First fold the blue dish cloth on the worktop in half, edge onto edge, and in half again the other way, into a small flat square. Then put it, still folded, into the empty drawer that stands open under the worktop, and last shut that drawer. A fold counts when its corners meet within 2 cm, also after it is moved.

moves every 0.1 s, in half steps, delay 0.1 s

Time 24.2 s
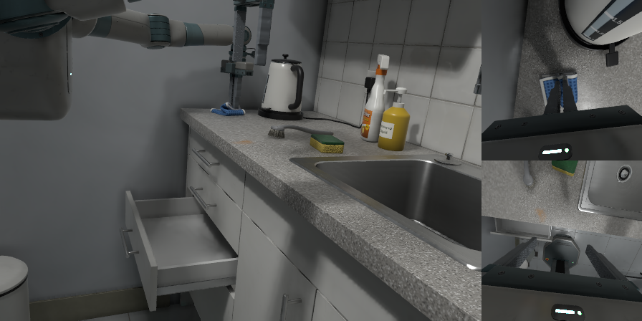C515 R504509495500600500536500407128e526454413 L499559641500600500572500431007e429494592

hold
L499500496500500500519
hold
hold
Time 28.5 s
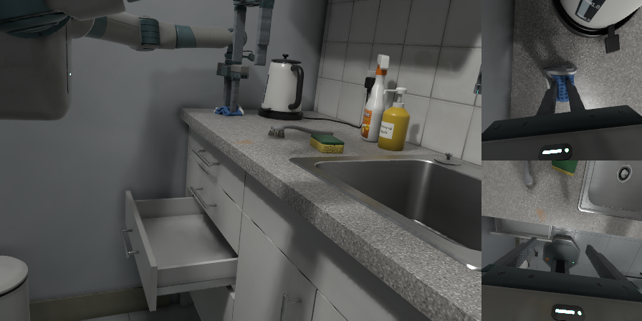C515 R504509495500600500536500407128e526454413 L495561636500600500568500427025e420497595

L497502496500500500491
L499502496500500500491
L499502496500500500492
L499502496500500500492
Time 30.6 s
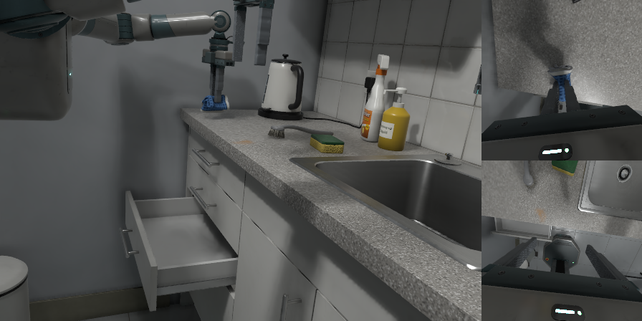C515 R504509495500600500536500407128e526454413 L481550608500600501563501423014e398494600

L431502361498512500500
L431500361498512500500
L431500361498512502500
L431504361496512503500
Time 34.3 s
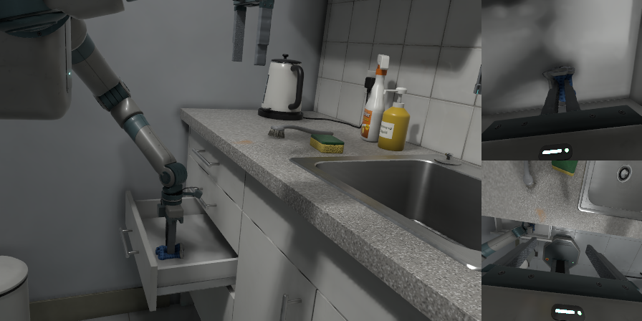C515 R504509495500600500536500407128e526454413 L455670556500600500537500407014e398545583

L498504498500500500520
L498502498500500500500
hold
hold
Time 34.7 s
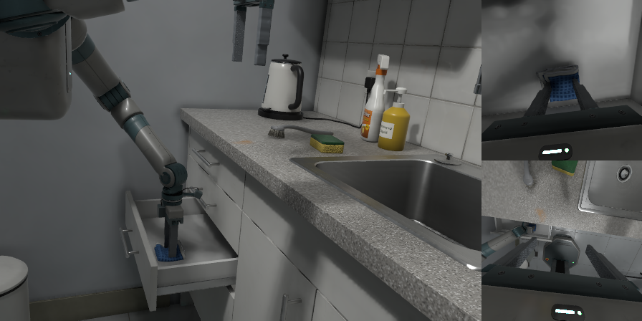C515 R504509495500600500536500407128e526454413 L455671557500600500537500407056e398545583

L505502479
L510498464
L513480457
L511454466
L503424491
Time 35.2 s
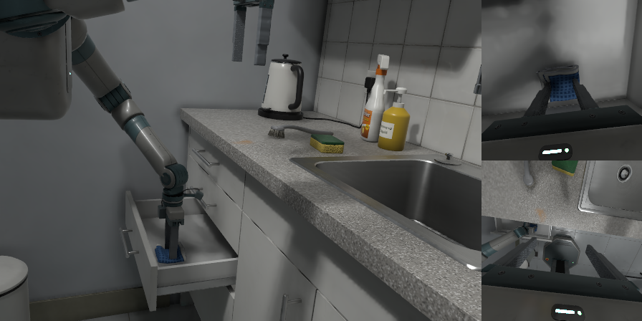C515 R504509495500600500536500407128e526454413 L456670553500600500537500407056e399546582

L492402515
L486404529
L485418531e475444534
L489446522
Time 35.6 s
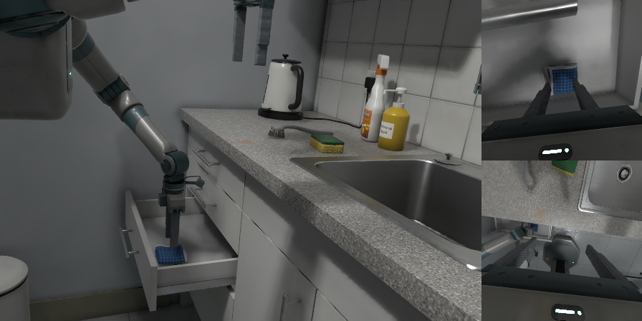C515 R504509495500600500536500407128e526454413 L456658554500600500537500407056e396540586

hold
hold
hold
hold
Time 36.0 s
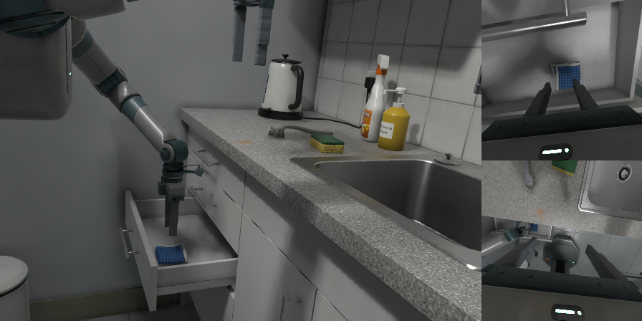C515 R504509495500600500536500407128e526454413 L455651557500600500537500407056e393535589

hold
hold
hold
L502498500
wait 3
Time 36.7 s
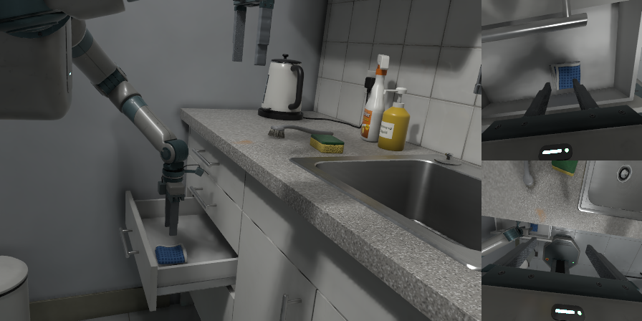C515 R504509495500600500536500407128e526454413 L455651557500600500537500407056e393535589

hold
L504520512500502500474
L510544523
L515566530500504500500
L517572532
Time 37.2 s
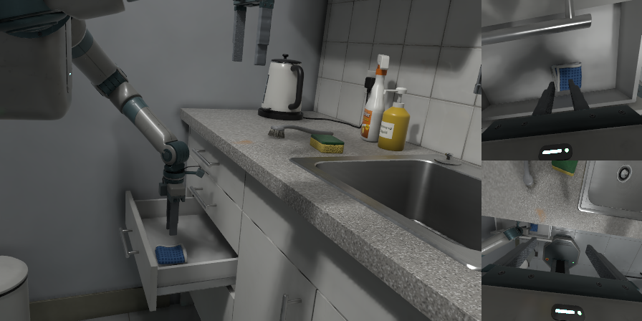C515 R504509495500600500536500407128e526454413 L456654558500600500536500407030e394536589

L514566526
L507556519502502500500
L504548510
L501542506
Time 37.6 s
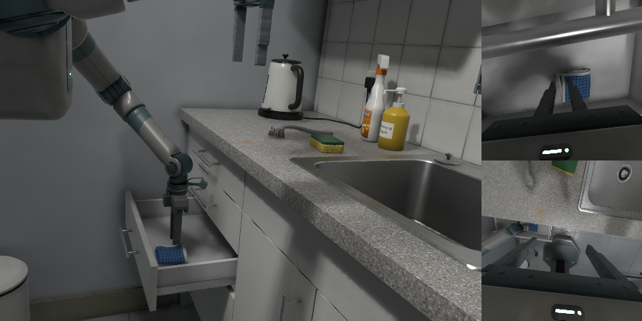C515 R505509495500600500536500407128e526454413 L458665563499600499535500406030e398541585

L500528502
hold
L500506498
hold
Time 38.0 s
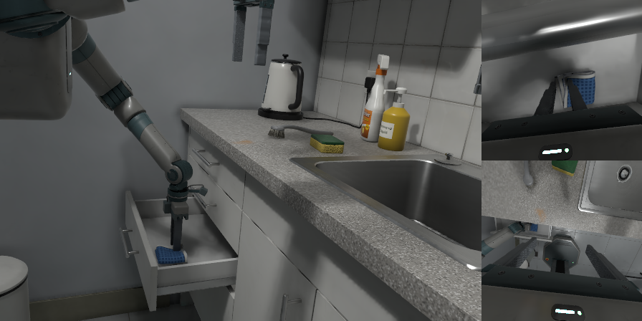C515 R504509495500600500536500407128e526454413 L458670564500600500534500406031e399544583

hold
hold
L498500498500500500490
L498500498500500500490
L498500500500500500490
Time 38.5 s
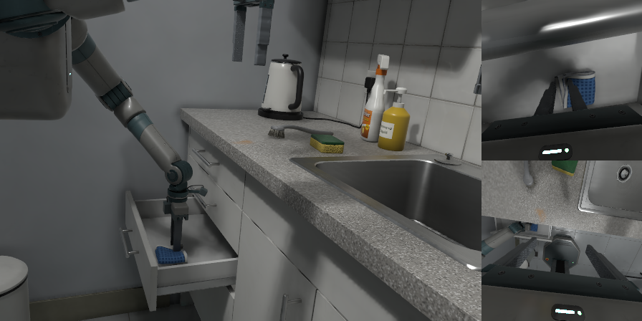C515 R504509495500600500536500407128e526454413 L459670563500600500534500406021e399545583

L498500500500500500490
L498500500502500500495
L498500500502500500495
hold
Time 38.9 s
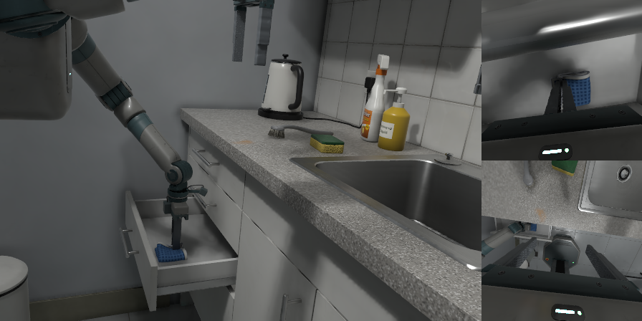C515 R504509495500600500536500407128e526454413 L459670563500600499534499406005e399545583

hold
hold
L498500498500500500490
hold
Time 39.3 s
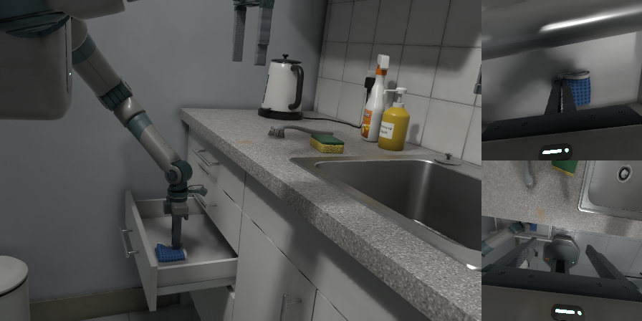C515 R504509495500600500536500407128e526454413 L459670563500600500534500406004e399545583

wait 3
L499482494
L502462486e504482512
L508440472
L512430462
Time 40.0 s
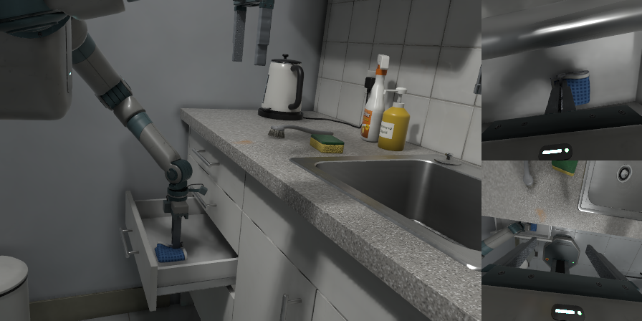C515 R504509495500600500536500407128e526454413 L459669563500600500534500406004e399544584

L515432457
L514444459
L510462472
hold
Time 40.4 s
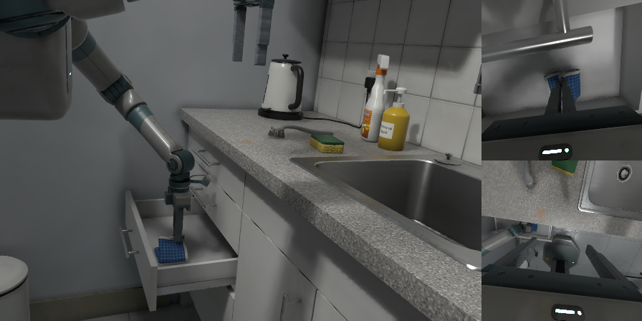C515 R504509495500600500536500407128e526454413 L461659557500600500534500406004e399540586

L501490492
hold
hold
L500498498
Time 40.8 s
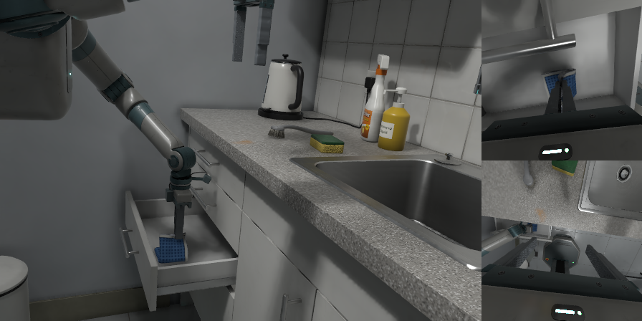C515 R504509495500600500536500407128e526454413 L461656555500600500534500406004e399539586

L498502502
L491514518
L483528533
L479540544
L481546544
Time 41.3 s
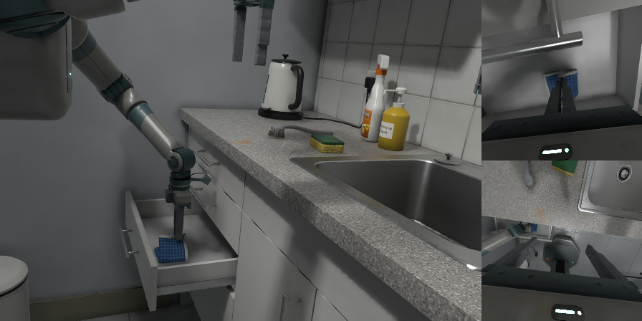C515 R504509495500600500536500407128e526454413 L461658557500600500534500406004e399539586

L484548537
L486546529
L491532520
hold
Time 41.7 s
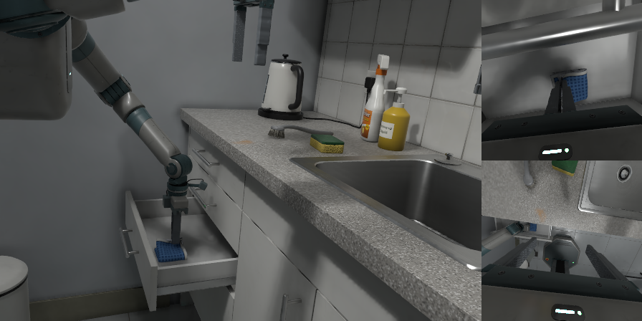C515 R504509495500600500536500407128e526454413 L458666564500600499534499406004e398542585

hold
hold
hold
L500498498500500500524
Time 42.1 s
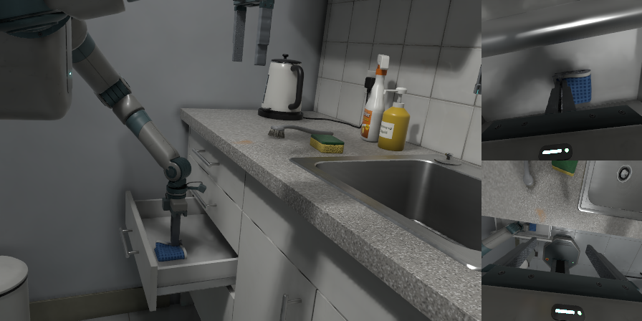C515 R504509495500600500536500407128e526454413 L457668565500600500534500406004e398543584

hold
hold
hold
L498494498
L498480500
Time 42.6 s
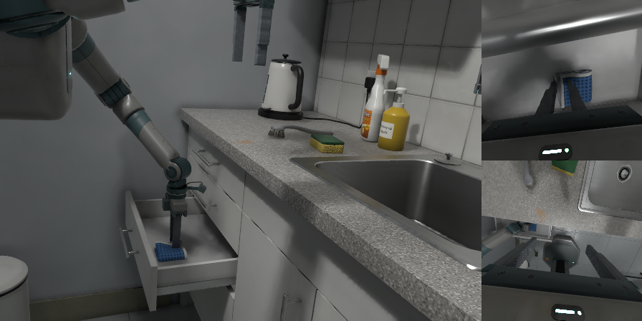C515 R504509495500600500536500407128e526454413 L457668565500600500534500406028e398543584

L496460503e496476515
L497438507e492462524
L497426507
L495426507
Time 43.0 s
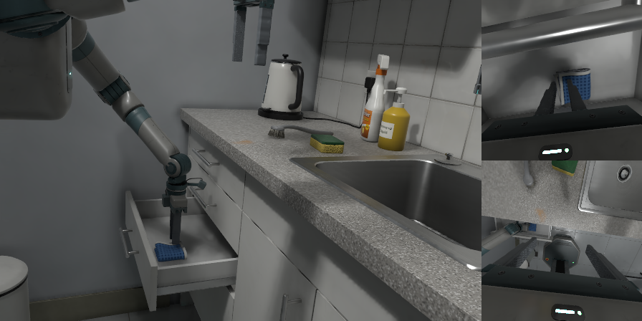C515 R504509495500600500536500407128e526454413 L457664566500600500534500406028e397540586

L495436505
L496456503
hold
hold
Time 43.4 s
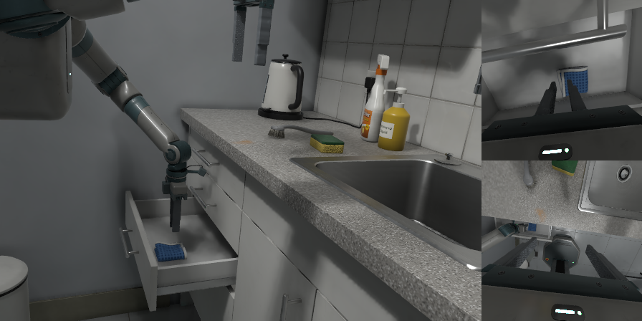C515 R504509495500600500536500407128e526454413 L457654567500600500534500406028e394533590

L500494500
hold
hold
L494484475502498498500
L490470449503498495500
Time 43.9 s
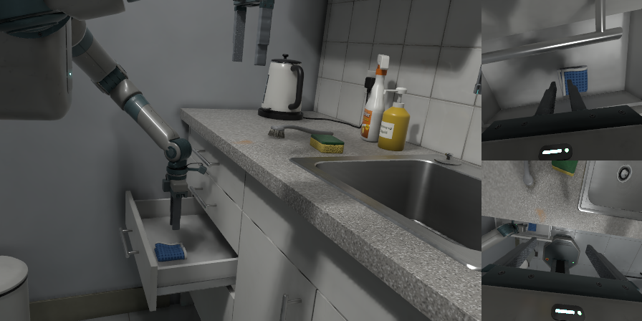C515 R504509495500600500536500407128e526454413 L457653567500600500534499406028e393533590

L483452418505498491500
L478442398504498489500
L466438386506498487500
L453442384506498485500
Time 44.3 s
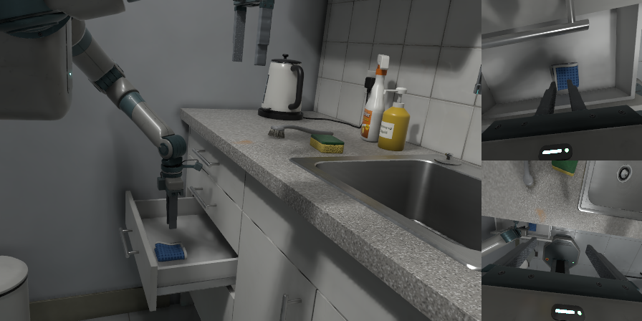C515 R504509495500600500536500407128e526454413 L455647557504600502535500406028e390532591

L429456396506498485500
L405472412504498485500e441504497
L385488427504498485500e430502495
L381502438504500485500
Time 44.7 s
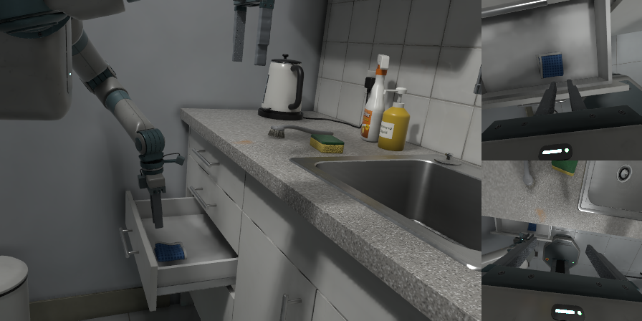C515 R504509495500600500536500407128e526454413 L445640541512599505536501407028e383534590

L400536455504500489500
L430568469503500491500
L474582488503500491500
L511576502503500491500
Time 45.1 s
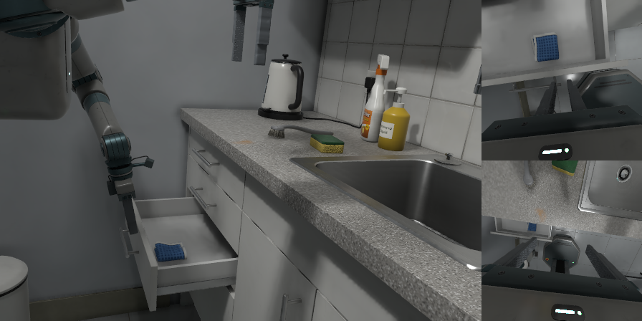C515 R504509495500600500536500407128e526454413 L429644533518598507536500407028e373536588

L538550512506500487500
L556526521508500485500
L569510525509500480500e517516493
L580502534510500476500e517512495
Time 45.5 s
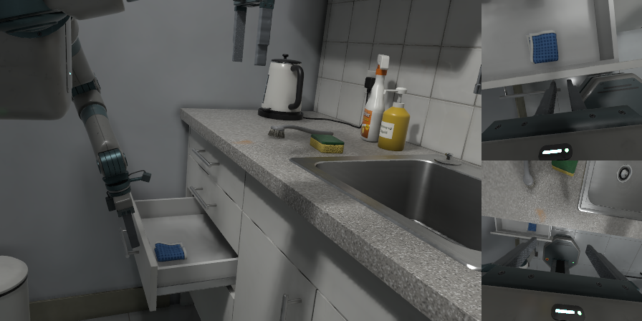C515 R505509495500600500536500407128e526454413 L432654534524597509536500407028e374542585

L604500542513500470500e521518493
L615500547513500466500e520522489
L621498550515500465500e522526484
L623498549514500463500e523530482
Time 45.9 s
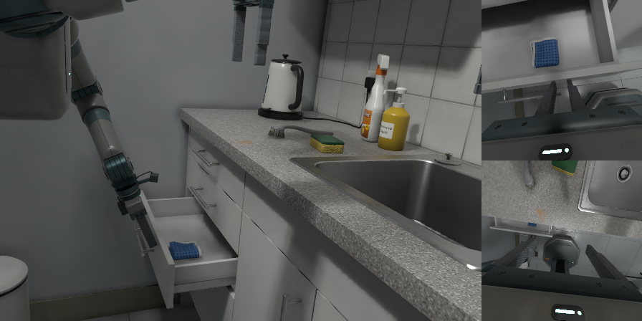C515 R504509495500600500536500407128e526454413 L446654540538591515536500407028e376545584

L621496550514500463500e525532478
L619496548514500463500e525536476
L612494545515500465500e526536476
L604494540513500470500
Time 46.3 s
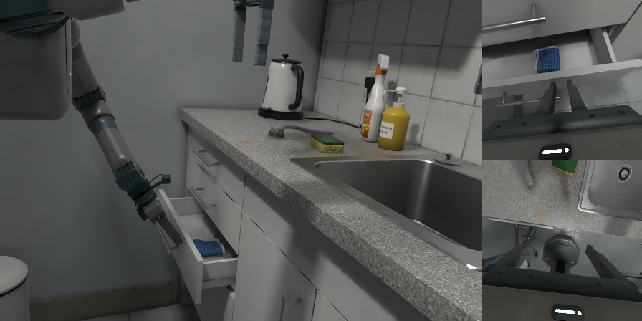C515 R504509495500600500536500407128e526454413 L465655547555581521536500407028e379550581

L586494533
L571496527504500489500
L558496521
L552498520
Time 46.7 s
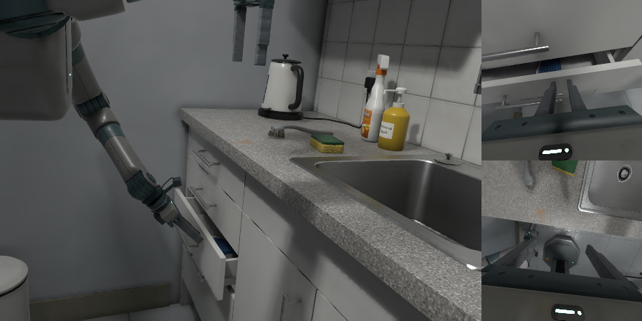C515 R504509495500600500536500407128e526454413 L480654553565571525536500407028e383554578

L551498518
L550498518
L534498513
hold
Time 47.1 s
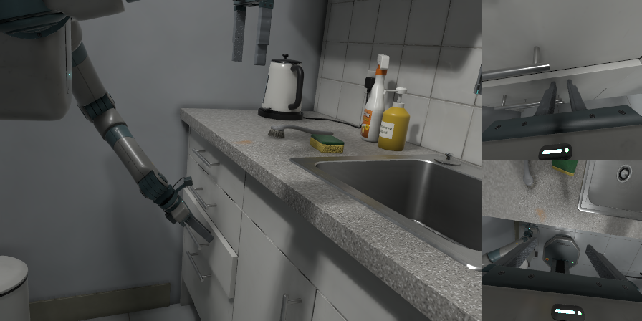C515 R504509495500600500536500407128e526454413 L488654556566571525536500407028e388555577

L504498499
hold
hold
hold
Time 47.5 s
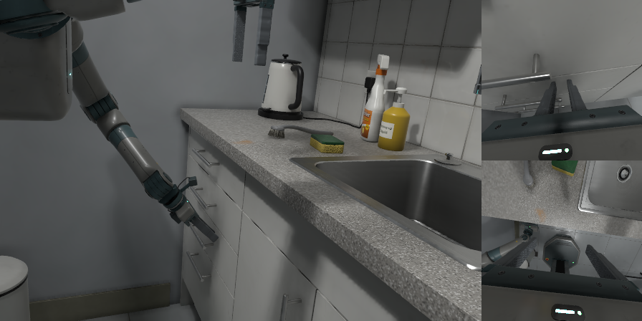C515 R504509495500600500536500407128e526454413 L491654558566571526536500407028e390555577

L482490491500500500540e495492505
L463480484500500500540e481488509
L439468475500500500540e464480516
L424460470500500500540e450478518
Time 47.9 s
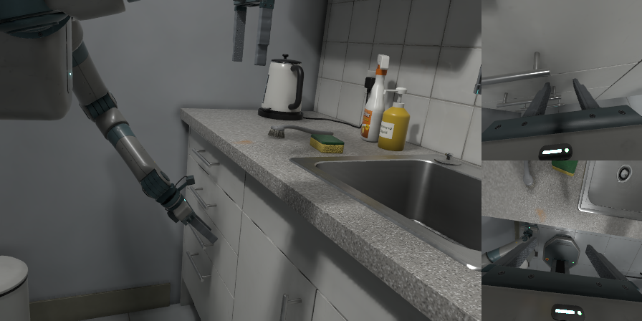C515 R505509495500600500536500407128e526454413 L488653556566571525536500407068e389554577

L415454465500500500532e444476517
L415454465e446476515
L424460470e453478511
L439468475e463482508
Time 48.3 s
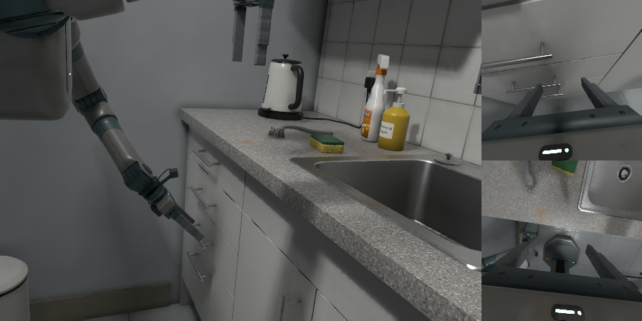C515 R504509495500600500536500407128e526454413 L475646551565571525536500407100e380550580

L461478484e477490506
Le490496502
hold
hold
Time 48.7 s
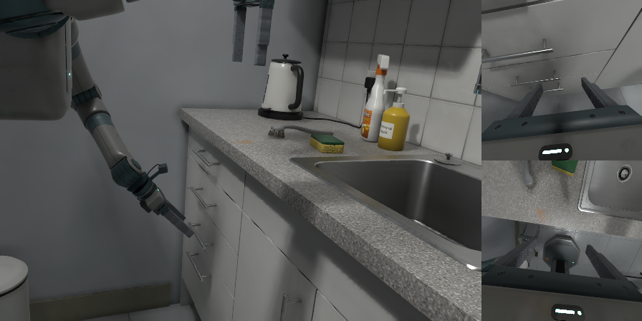C515 R504509495500600500536500407128e526454413 L469643549566571525536500407100e375548582

hold
hold
hold
hold
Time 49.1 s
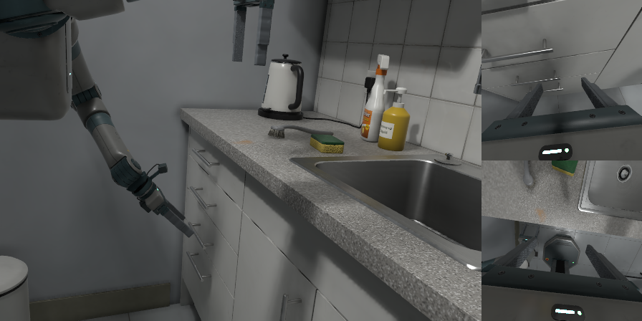C515 R504509495500600500536500407128e526454413 L469643549566571525536500407100e375548582

hold
hold
hold
hold
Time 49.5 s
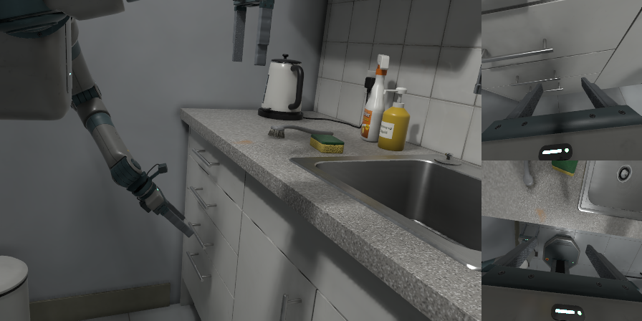C515 R504509495500600500536500407128e526454413 L469643549566571525536500407100e375548582

done
